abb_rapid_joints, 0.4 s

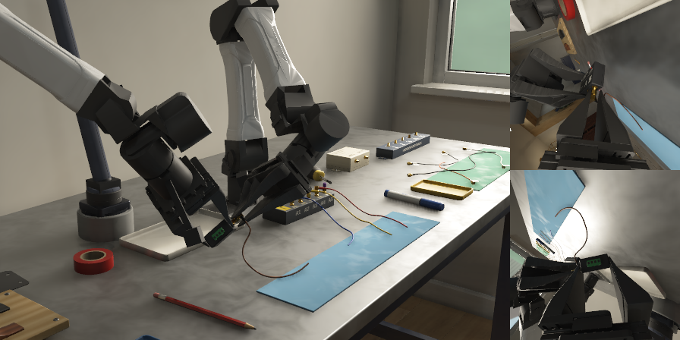R joints 49 -3 129 20 61 -98, 277 15 71, -5 68 -73, -43 -67 -60, 44. L joints 17 -9 147 4 34 13, 260 85 71, 9 -89 -44, 48 42 -77, 14. Camera 920 -605 417, -65 71 -27, 74 67 0
T_ROB_R: MoveAbsJ [48.8,-2.8,129.2,20.1,61.0,-97.8], vmax, fine, tool0;
T_ROB_R: g_MoveTo 44.5;
T_ROB_L: MoveAbsJ [17.2,-8.8,146.8,3.6,34.1,12.8], vmax, fine, tool0;
T_ROB_L: g_MoveTo 14.1;

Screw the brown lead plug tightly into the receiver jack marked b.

T_ROB_R: g_MoveTo 34.5;
T_ROB_L: MoveAbsJ [25.7,-10.6,135.7,29.3,62.5,50.6], vmax, fine, tool0;
